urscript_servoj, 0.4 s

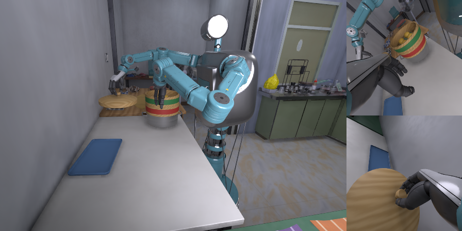R joints 109 23 -111 61 114 -44 -11, 660 -115 1017, 0 0 -100, 73 68 0, 23, tips 15 27 125, 22 66 126, 4 65 125. L joints 61 49 -42 116 93 -83 -25, 420 162 1018, 0 0 -100, -14 99 0, 45, tips 15 -17 124, 21 -77 126, 4 -77 125. Torso joints 303. Base. Camera 512 987 1274, -18 -92 -36, -98 18 3
servoj([1.8968, 0.3986, -1.9374, 1.0668, 1.9889, -0.7733, -0.2005]) # right
rq_move(194) # right
set_thumb([0.015, 0.027, 0.125]) # right
set_index([0.022, 0.066, 0.126]) # right
set_middle([0.004, 0.065, 0.125]) # right
servoj([1.0721, 0.8606, -0.7317, 2.0323, 1.6239, -1.4460, -0.4352]) # left
rq_move(137) # left
set_thumb([0.015, -0.017, 0.124]) # left
set_index([0.021, -0.077, 0.126]) # left
set_middle([0.004, -0.077, 0.125]) # left
set_torso([0.303])
set_base([0.000, 0.000, 0.0000])

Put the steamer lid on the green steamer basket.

servoj([2.0193, 0.4895, -1.8686, 1.1872, 2.0610, -0.9276, -0.2993]) # right
rq_move(233) # right
set_thumb([0.017, 0.049, 0.118]) # right
set_index([0.021, 0.052, 0.121]) # right
set_middle([0.004, 0.059, 0.123]) # right
servoj([1.0722, 0.8607, -0.7315, 2.0344, 1.6232, -1.4460, -0.4336]) # left
set_thumb([0.015, -0.017, 0.125]) # left
